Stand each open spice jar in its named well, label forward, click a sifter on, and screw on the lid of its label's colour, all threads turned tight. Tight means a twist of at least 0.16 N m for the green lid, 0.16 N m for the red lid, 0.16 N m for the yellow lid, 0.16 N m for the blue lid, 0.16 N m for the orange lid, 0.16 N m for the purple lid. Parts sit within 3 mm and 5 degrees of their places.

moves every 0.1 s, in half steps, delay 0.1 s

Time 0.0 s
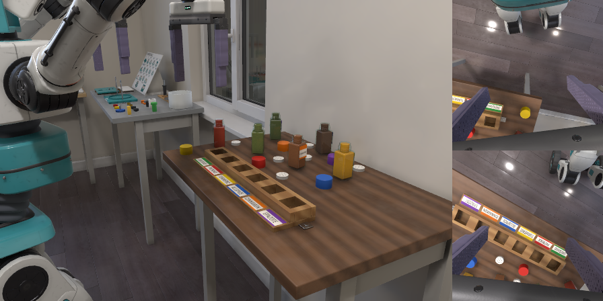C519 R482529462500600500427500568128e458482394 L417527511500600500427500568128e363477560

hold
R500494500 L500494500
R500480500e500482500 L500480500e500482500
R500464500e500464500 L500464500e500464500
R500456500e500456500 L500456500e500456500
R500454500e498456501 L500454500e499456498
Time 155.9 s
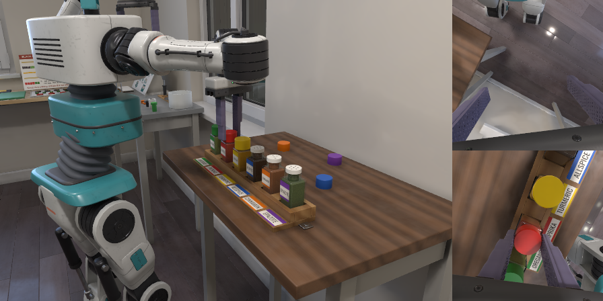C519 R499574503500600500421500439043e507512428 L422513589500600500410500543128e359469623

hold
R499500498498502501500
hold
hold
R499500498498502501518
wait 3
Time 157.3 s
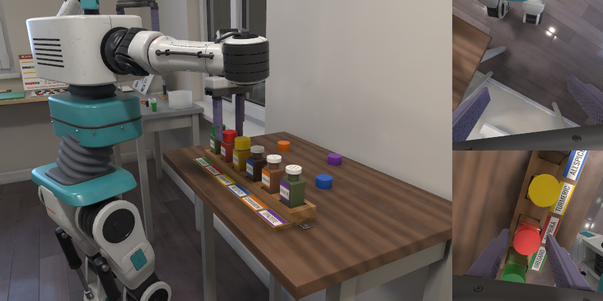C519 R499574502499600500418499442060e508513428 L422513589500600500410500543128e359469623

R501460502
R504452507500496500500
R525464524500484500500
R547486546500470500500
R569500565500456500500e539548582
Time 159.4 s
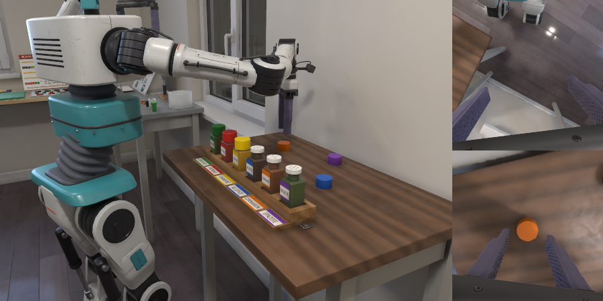C519 R546583548500600500509500400060e522527478 L422513589500600500410500543128e359469623

R500528500
R500550500
R499564498
R500552500
R500532500502500499476
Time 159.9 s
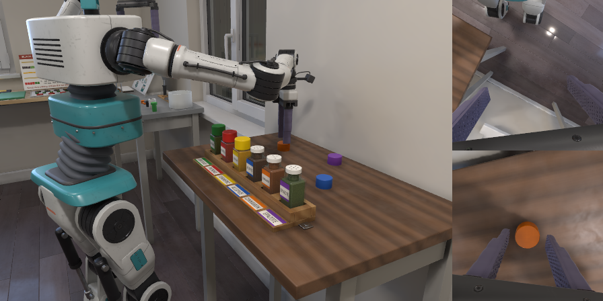C519 R546593548500600499509499400060e521531477 L422513589500600500410500543128e359469623

R500516500
R500506500
hold
hold
hold
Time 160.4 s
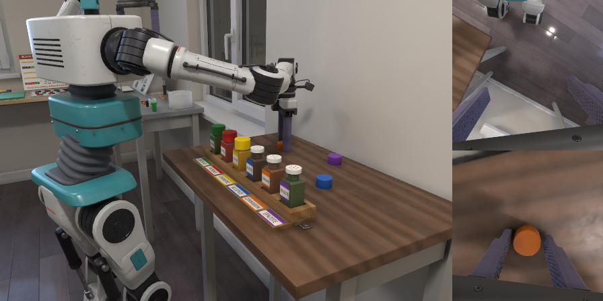C519 R546598548500600500509500400043e521533477 L422513589500600500410500543128e359469623

hold
hold
R497492492500490500500
R496478479500478500500
R490450449500450500500
R483422420498422501500
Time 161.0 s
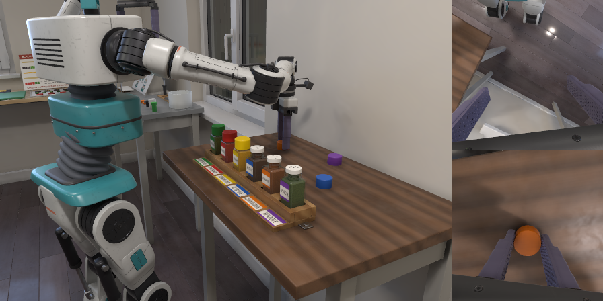C519 R546596546500600500517500401042e521532474 L422513589500600500410500543128e359469623

R479402402499404503500
R476398394499392503500
R475406389498388501500
R474422388498388501500
R474452388497390502500
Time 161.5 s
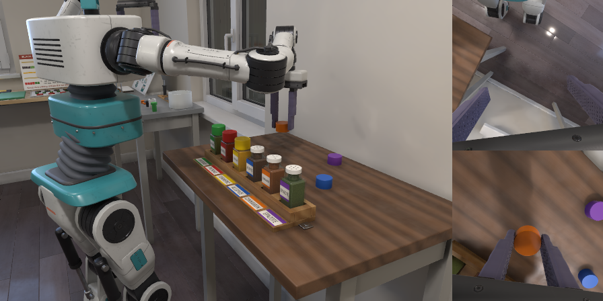C519 R540571519501600501589499454042e519519448 L422513589500600500410500543128e359469623

R475478389497390502500
R476492391499390503500
R478498393499392503500
R477500396498396501500
R478500400498398501500e416464431
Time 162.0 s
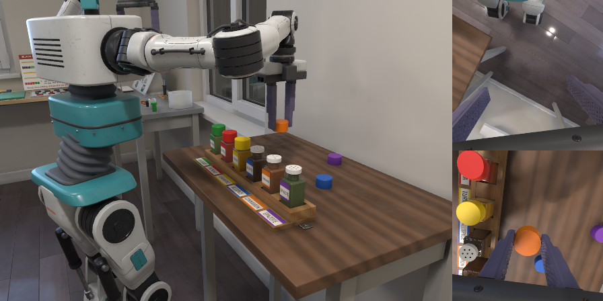C519 R533564489500600501584500554042e502507421 L422513589500600500410500543128e359469623

R477500403498400501500e417474442
R478500404500402500500e416480452
R481500405500404500500
R480500408498406501500
R483506423497420499500
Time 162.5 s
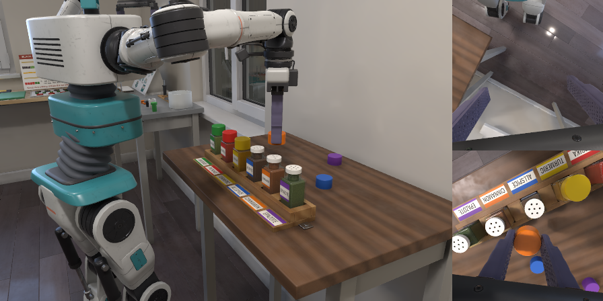C519 R527564459500600501497499600042e473499403 L422513589500600500410500543128e359469623

R491514453499450498500
R496516479498476501500
R500510493498490501500
hold
hold
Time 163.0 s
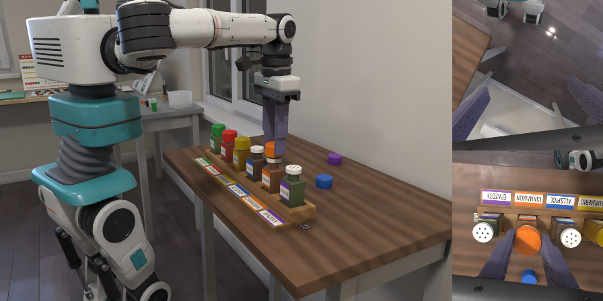C519 R525567450500600500464500593042e467498402 L422513589500600500410500543128e359469623

R497500499
R499502498
R499504498
R499508498
R500510500
